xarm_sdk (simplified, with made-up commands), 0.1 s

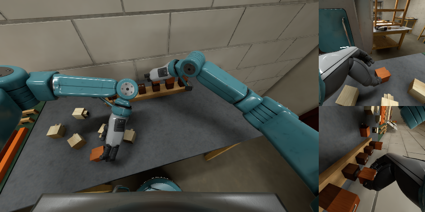R 609 18 120, 74 18 -65, -23 97 0, 34, tips 16 21 124, 22 70 125, 4 70 125. L 279 197 72, -22 61 -77, 94 34 0, 51, tips 15 -14 124, 21 -80 125, 4 -80 125. Base. Camera 165 0 459, 61 0 -79, 0 -100 0
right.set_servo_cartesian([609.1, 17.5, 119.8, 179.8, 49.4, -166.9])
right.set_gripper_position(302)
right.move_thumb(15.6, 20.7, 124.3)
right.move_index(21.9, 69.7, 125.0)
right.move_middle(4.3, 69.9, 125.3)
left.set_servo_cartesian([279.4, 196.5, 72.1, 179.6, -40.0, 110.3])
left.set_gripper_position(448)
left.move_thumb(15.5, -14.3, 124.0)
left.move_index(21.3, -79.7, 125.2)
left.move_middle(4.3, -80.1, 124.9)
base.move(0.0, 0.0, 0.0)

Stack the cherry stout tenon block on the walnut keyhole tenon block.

right.set_servo_cartesian([609.1, 18.4, 115.8, 181.3, 49.1, -165.3])
right.set_gripper_position(174)
right.move_thumb(18.1, 47.6, 117.2)
right.move_index(21.0, 54.0, 120.3)
right.move_middle(4.8, 60.1, 122.1)
left.set_gripper_position(449)
left.move_thumb(15.5, -14.0, 124.4)
left.move_index(21.3, -80.6, 125.6)
left.move_middle(4.2, -79.7, 125.5)
base.move(0.0, 0.1, 0.0)
